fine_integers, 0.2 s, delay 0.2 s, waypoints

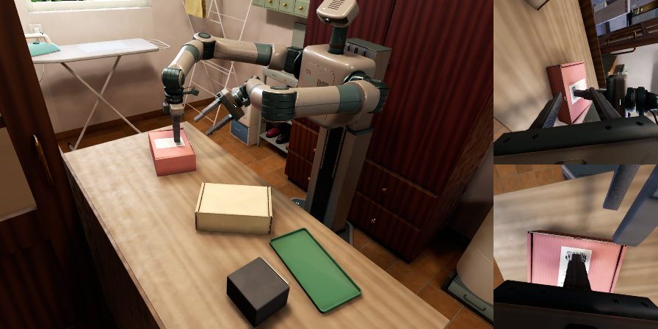R 697 -160 92, 1 0 -100, 17 99 0, 0. L 604 -102 161, 81 -14 -57, 56 -10 82, 70. Base. Camera 1065 996 767, -44 -71 -55, -87 49 6
69708,-15966,9249,2652,31222,-7,0,60379,-10164,16135,17551,14743,7719,6976,0,0,0

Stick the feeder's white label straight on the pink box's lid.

69336,-15930,10110,2668,31293,-10,0,60421,-10010,16145,17609,14762,7727,6976,-5,-17,2
